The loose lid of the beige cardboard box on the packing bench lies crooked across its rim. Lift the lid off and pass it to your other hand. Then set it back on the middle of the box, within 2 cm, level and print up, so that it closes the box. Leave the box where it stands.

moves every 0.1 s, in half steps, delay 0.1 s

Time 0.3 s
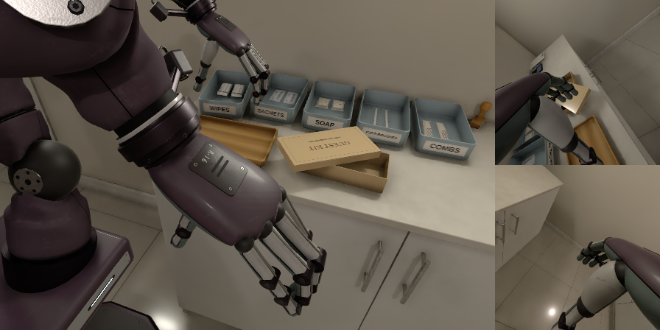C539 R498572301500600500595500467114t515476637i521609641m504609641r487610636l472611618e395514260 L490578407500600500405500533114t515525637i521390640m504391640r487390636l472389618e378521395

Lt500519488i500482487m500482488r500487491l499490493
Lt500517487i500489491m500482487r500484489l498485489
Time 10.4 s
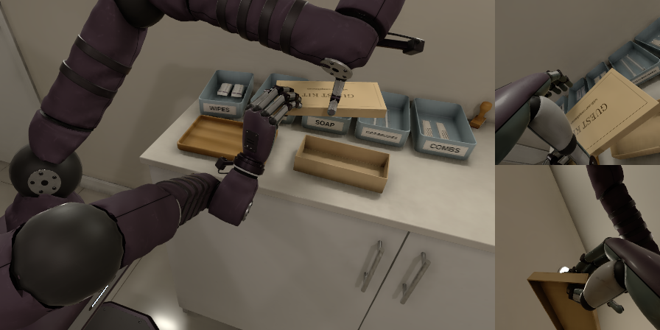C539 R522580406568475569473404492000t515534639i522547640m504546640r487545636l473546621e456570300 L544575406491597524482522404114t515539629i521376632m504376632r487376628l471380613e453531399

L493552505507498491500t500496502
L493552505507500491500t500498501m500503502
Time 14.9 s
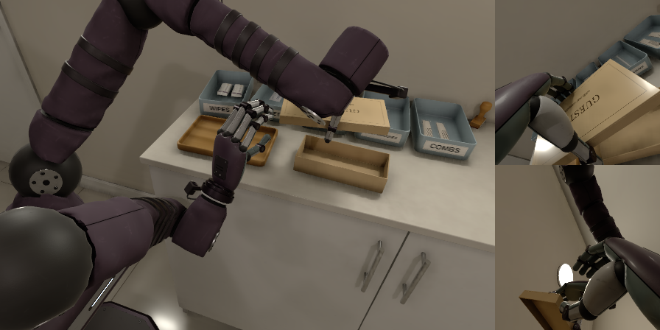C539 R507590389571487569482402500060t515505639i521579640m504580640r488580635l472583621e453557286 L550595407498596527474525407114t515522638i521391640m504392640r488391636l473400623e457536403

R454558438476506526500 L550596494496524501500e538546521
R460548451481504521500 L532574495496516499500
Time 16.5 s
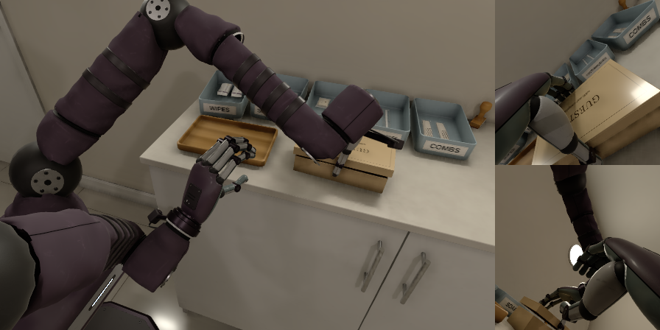C539 R499602378574509567498401516060t515505639i521579640m504580640r488580635l472583621e450550279 L559616407500597526461524411114t514521639i521392640m504392640r488391636l473400623e464544406

L498528498
L498528498
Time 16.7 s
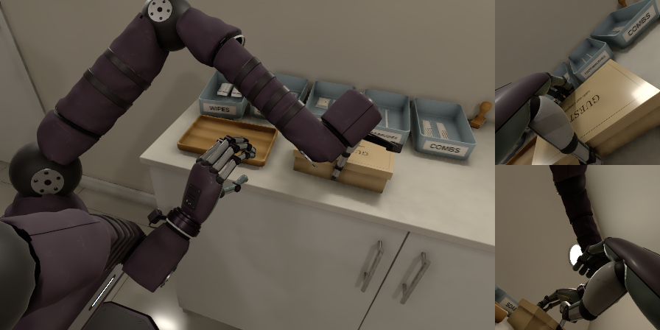C539 R499602378574509567498401516060t515505639i521579640m504580640r488580635l472583621e450550279 L559618407500597526461524411114t514521639i521392640m504392640r488391636l473400623e464544406

L498522498
hold
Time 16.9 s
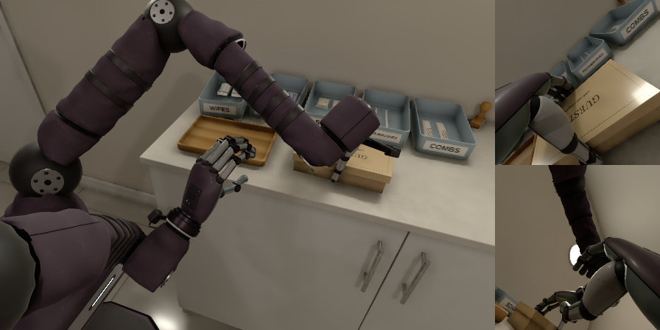C539 R499602378574509567498401516060t515505639i521579640m504580640r488580635l472583621e450550279 L559621407500597526461524411114t514521639i521392640m504392640r488391636l473400623e465545407

L498504498
hold
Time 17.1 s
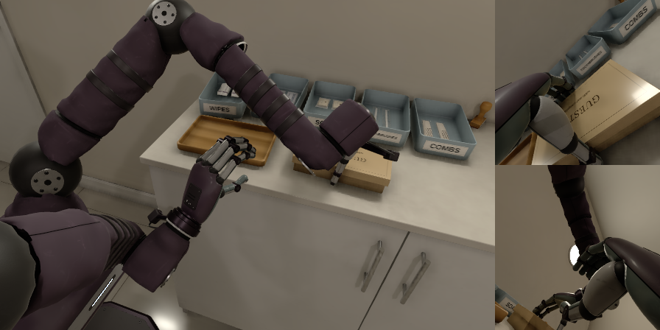C539 R499602378574509567498401516060t515505639i521579640m504580640r488580635l472583621e450550279 L559622407500597526461524411114t514521639i521392640m504392640r488391636l473400623e465545407

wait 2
L498496498t501495502i500504501m500502500
L498492498t500498500i500501500m500501500r500501500l500499500
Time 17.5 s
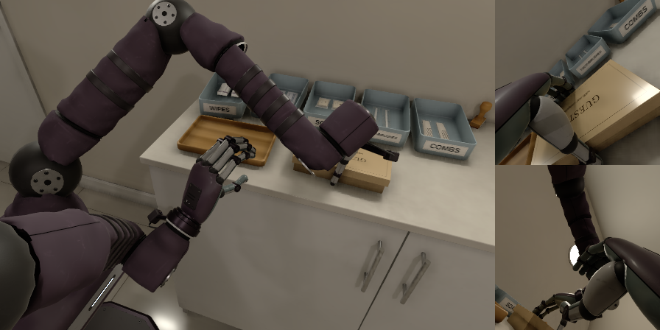C539 R499602378574509567498401516060t515505639i521579640m504580640r488580635l472583621e450551279 L559622407500597526461524411114t514521638i521392640m504392640r488391636l473400623e465545407

L497480496t500501500i500499500m500499500r500499500
L497464496t500502500i500497500m500497500r500497499l500497499e494494499
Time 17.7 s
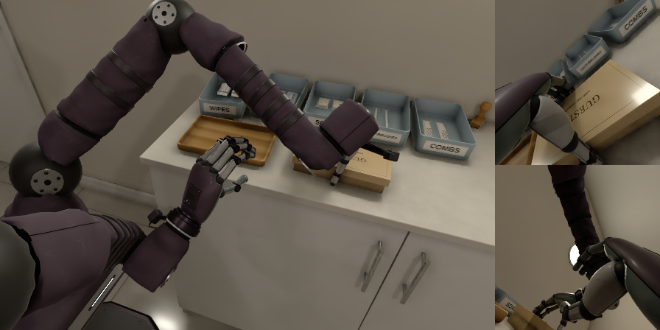C539 R499602378574509567498401516060t515505639i521579640m504580640r488580635l472583621e450551279 L559622407500597526461524411114t515522638i521391640m504392640r488391636l473399623e465545407

L497430490t499504499i500495499m500494498r500494497l500496498e487482494
L496398486t500514492i500487492m500489492r500481489l498485492e480472489
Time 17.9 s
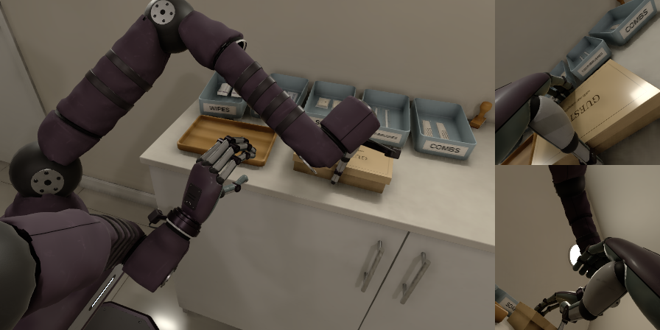C539 R499602378574509567498401516060t515505639i521579640m504580640r488580635l472583621e450551279 L559618406500597526461524411114t514525637i521387639m504388640r487388635l473397622e464544406

L497372482t501521486i500481486m500486490r500486490l498481489e477464479
L495362483t498515490i500488491r500491493l498483490e478464477
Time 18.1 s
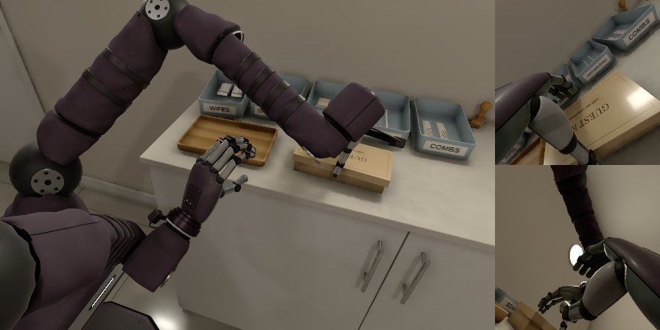C539 R499602378574509567498401516060t515505639i521579640m504580640r488580635l472583621e450550279 L559609405500597526461524411114t515537631i521378633m504380633r487375627l472387617e462541405

L498376484t499505496i500496497m500494497
L496400488t499498501i500503502l499495496
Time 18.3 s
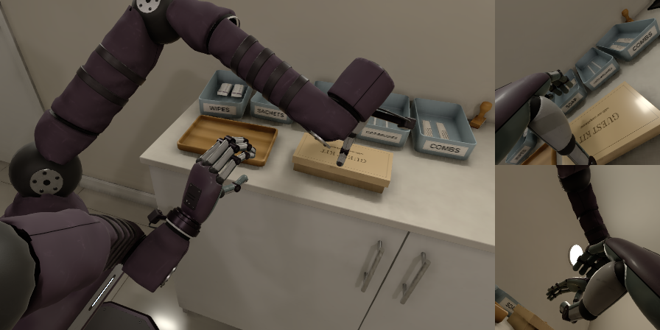C539 R499602378574509567498401516060t515505639i521579640m504580640r488580635l472583621e450550279 L559598404501597526461524411114t513543626i521372628m504375630r487374625l471379612e460538403

L497438490t500498501l499495496
hold
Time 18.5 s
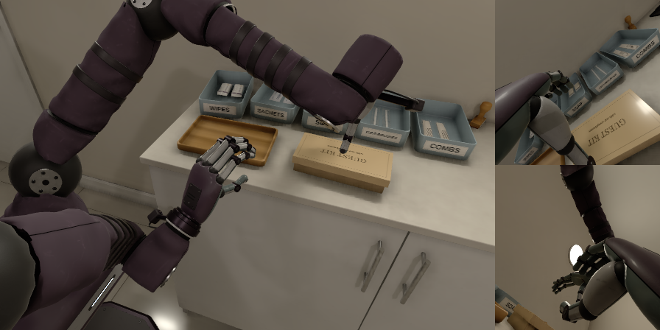C539 R499602378574509567498401516060t515505639i521579640m504580640r488580635l472583621e450550279 L559592403500597526461524411114t514541627i521374630m504374630r487374625l470378611e459537402

Lt502500500l500496497
Lt502500500
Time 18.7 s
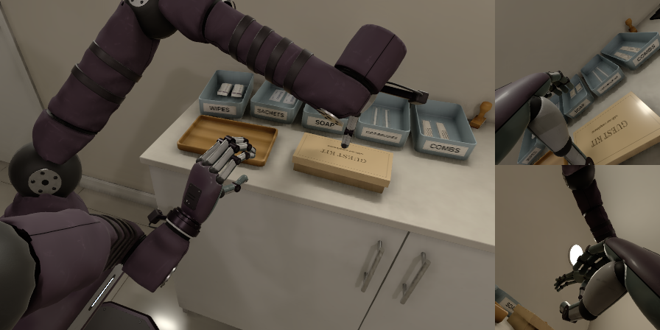C539 R499602378574509567498401516060t515505639i521579640m504580640r488580635l472583621e450551279 L559591403500597526461524411114t514541627i521375630m504374630r487374625l470374608e459537402

hold
hold
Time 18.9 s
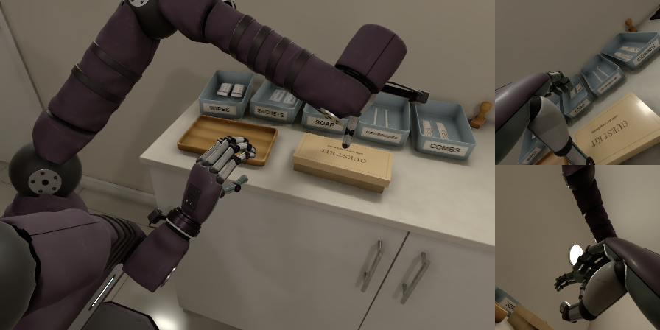C539 R499602378574509567498401516060t515505639i521579640m504580640r488580635l472583621e450550279 L559591403500597526461524411114t515541627i521375630m504374630r487374625l470374607e459537402

hold
hold
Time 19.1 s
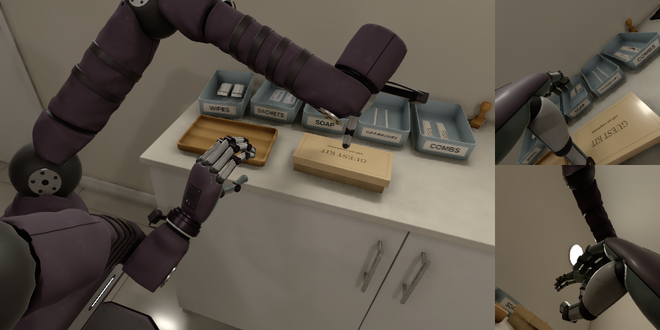C539 R499602378574509567498401516060t515505639i521579640m504580640r488580635l472583621e450550279 L559591403500597526461524411114t515541627i521375630m504374630r487374625l470374607e459537402

hold
hold
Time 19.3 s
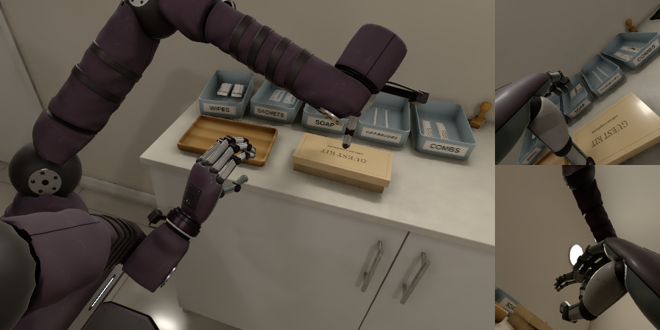C539 R499602378574509567498401516060t515505639i521579640m504580640r488580635l472583621e450550279 L559591403500597526461524411114t515541627i521375630m504374630r487374625l470374607e459537402

hold
hold
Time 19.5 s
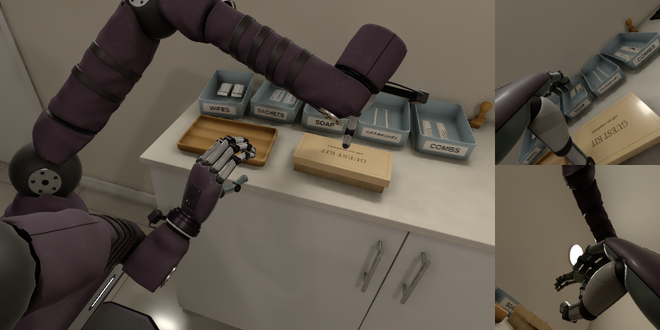C539 R499602378574509567498401516060t515505639i521579640m504580640r488580635l472583621e450550279 L559591403500597526461524411114t515541627i521375630m504374630r487374625l470374607e459537402

done
